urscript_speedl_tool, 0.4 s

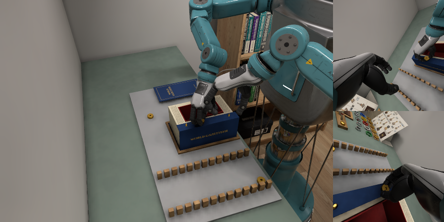R 88 619 697, 0 100 0, -57 0 -82, 17, tips 16 30 124, 23 62 125, 6 62 125. L 134 437 526, 0 100 0, 99 0 -16, 46, tips 15 -16 124, 24 -77 125, 7 -77 125. Base. Camera 748, -3 64 77, 100 5 0

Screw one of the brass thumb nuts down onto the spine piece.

speedl(in_tool([-0.001, 0.000, -0.002, 0.00, 0.01, 1.72]), a=5) # right
rq_move(250) # right
set_thumb([-0.002, 0.001, -0.001]) # right
set_index([0.000, 0.000, 0.000]) # right
set_middle([0.000, 0.000, 0.000]) # right
speedl(in_tool([0.000, 0.000, 0.000, 0.00, 0.00, 0.00]), a=5) # left
rq_move(134) # left
set_thumb([0.000, 0.000, 0.000]) # left
set_index([0.000, 0.000, 0.000]) # left
set_middle([0.000, 0.000, 0.000]) # left
set_base([0.000, 0.000, 0.000])
